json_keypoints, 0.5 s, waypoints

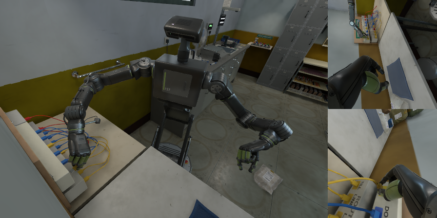R 623 -260 170, 49 -16 -86, 37 93 3, 2, tips 12 34 125, 16 57 126, 7 45 63, -10 43 55, -22 42 51. L 382 420 206, 68 7 -73, -9 100 1, 12, tips 16 -28 125, 15 -66 126, 6 -44 74, -10 -41 66, -21 -39 59. Base. Camera 860 154 763, -78 -21 -59, -33 94 9
{"right": {"points": [564.8, -240.7, 273.5, 619.1, -270.4, 170.1, 627.2, -249.9, 170.8], "thumb": [12.1, 33.9, 124.5], "index": [16.2, 57.2, 126.1], "middle": [6.6, 44.8, 62.7], "ring": [-10.2, 43.2, 55.4], "little": [-21.9, 41.8, 50.7]}, "left": {"points": [299.9, 411.7, 293.9, 380.3, 435.9, 206.6, 383.2, 403.6, 206.4], "thumb": [15.6, -27.6, 124.7], "index": [14.8, -66.3, 125.8], "middle": [6.4, -43.6, 74.0], "ring": [-9.6, -40.6, 65.6], "little": [-21.0, -39.1, 59.4]}, "base": [0.0, 0.0, 0.000]}

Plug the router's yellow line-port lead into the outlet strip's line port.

{"right": {"points": [544.2, -234.1, 271.5, 598.8, -262.8, 168.0, 606.1, -244.2, 168.7], "thumb": [16.0, 53.4, 118.0], "index": [19.2, 40.1, 120.0], "middle": [6.6, 44.8, 62.8], "ring": [-10.7, 42.6, 55.8], "little": [-22.1, 41.7, 51.1]}, "left": {"points": [298.7, 411.7, 294.0, 379.2, 435.9, 206.9, 382.1, 403.7, 206.6], "thumb": [16.0, -27.7, 124.4], "index": [14.6, -66.0, 125.7], "middle": [6.4, -43.7, 73.9], "ring": [-9.7, -40.5, 65.2], "little": [-21.6, -39.1, 58.7]}, "base": [-0.1, 0.0, 0.000]}
